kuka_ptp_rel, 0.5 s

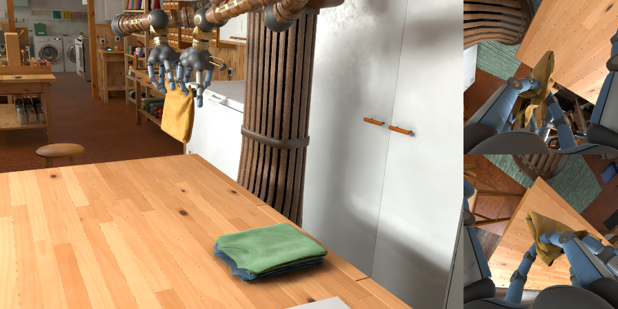R joints 33 81 -89 129 84 -82 21, 469 33 1147, -3 24 -97, 27 94 22, 195, tips 0 -142 158, 12 -1 176, 0 120 173, -12 1 175. L joints 69 105 -101 143 93 -55 -35, 446 194 1157, 4 -28 -96, 29 92 -25, 195, tips 0 151 152, 13 -1 178, 0 -121 173, -10 1 176. Torso joints 473. Base. Camera 1270 1766 1440, -52 -81 -28, -84 53 3

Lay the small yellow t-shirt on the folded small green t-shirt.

SET_base({forward 0.0, left 11.9, turn_left 0.06})
